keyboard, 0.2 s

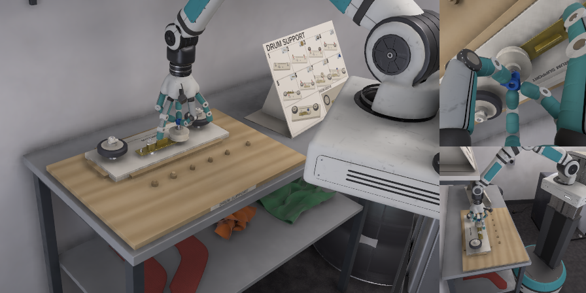R -71 660 1272, 0 100 0, -69 0 73, 19, tips 0 -17 133, 89 -29 145, 11 15 133, -11 14 133, -89 -29 145. Base. Camera 748, 3 50 87, 100 -7 0

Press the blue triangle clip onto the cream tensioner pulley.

> a1 s1 x15
